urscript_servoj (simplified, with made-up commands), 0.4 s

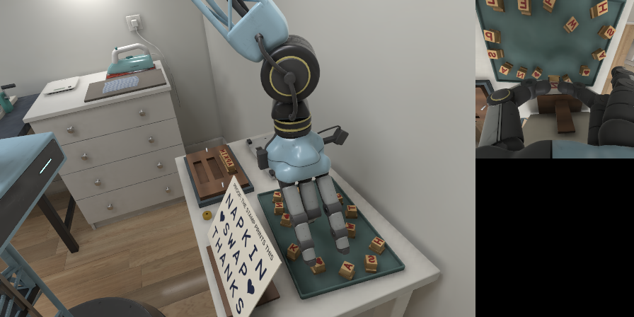R joints -19 37 -22 110 17 35 67, 688 2 83, 2 -6 -100, 18 -98 6, 10, tips 0 -19 158, 30 109 169, 0 15 160, -30 111 168. Torso joints 486. Base. Camera 583 -401 502, 1 82 -57, 99 -9 -12
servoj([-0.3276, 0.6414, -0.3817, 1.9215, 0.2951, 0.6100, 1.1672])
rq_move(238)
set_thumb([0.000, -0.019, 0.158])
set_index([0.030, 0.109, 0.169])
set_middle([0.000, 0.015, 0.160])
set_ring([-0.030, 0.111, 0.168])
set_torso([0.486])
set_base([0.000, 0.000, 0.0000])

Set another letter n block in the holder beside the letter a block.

servoj([-0.3761, 0.5368, -0.2056, 2.0898, 0.1071, 0.4277, 0.7695])
rq_move(255)
set_thumb([0.000, -0.011, 0.154])
set_index([0.030, 0.099, 0.174])
set_middle([0.000, 0.003, 0.154])
set_ring([-0.030, 0.101, 0.174])
set_base([0.000, 0.000, -0.0003])
